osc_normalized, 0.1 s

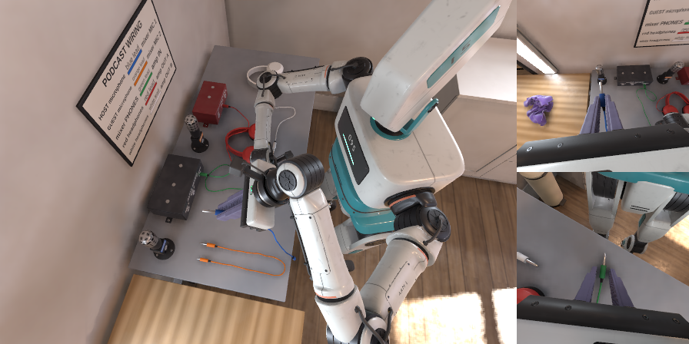R 297 -85 816, -33 -2 -94, -5 100 -1, 29. L 502 146 1236, 57 -11 -81, -20 -98 0, 13. Base. Camera 445 365 1854, -5 -45 -89, -99 15 -1

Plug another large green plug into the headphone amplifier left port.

[0.000, 0.000, 0.000, 0.000, 0.000, 0.000, 0.99, 0.000, 0.000, 0.000, 0.000, 0.000, 0.000, 1.00, 0.000, 0.000, 0.000]
